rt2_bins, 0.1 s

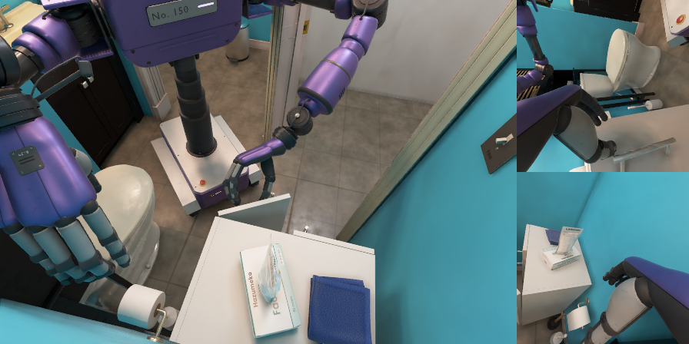R 805 -461 645, 0 0 -100, 100 0 0, 168, tips 26 -19 216, 37 182 218, 7 183 219, -22 184 213, -49 181 180. L 760 -73 317, 61 -46 -64, 59 81 -1, 61, tips 26 -38 218, 37 -125 220, 7 -125 219, -22 -126 212, -48 -129 191. Camera 1173 -318 1186, -47 32 -82, 52 86 3

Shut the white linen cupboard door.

0 128 128 128 128 128 128 0 128 128 128 128 128 128 128 128 128 128 128 128 128 128 128 135 127 128 128 128 124 164 128 127 128 128 128 128 128 128 128 128 128 128 128 128 128
